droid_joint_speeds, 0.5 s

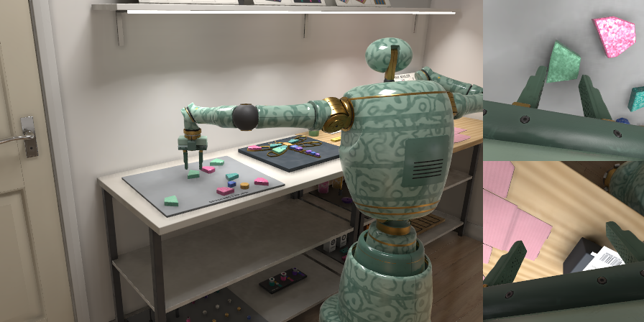R joints 73 84 -43 123 -133 133 109, 399 -401 152, 0 0 -100, -87 49 0, 110. L joints 48 93 -43 71 126 -98 -10, 381 685 54, 0 0 -100, -32 -95 0, 45. Torso joints 214. Base. Camera -1230 1031 638, 90 -30 -32, -32 -95 0

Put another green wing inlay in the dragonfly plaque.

[0.00, 0.00, 0.00, 0.00, 0.00, 0.00, 0.00, 0.00, -0.03, -0.02, -0.04, -0.01, -0.03, 0.10, -0.03, 0.46, 0.000, 0.000, 0.000, 0.000]
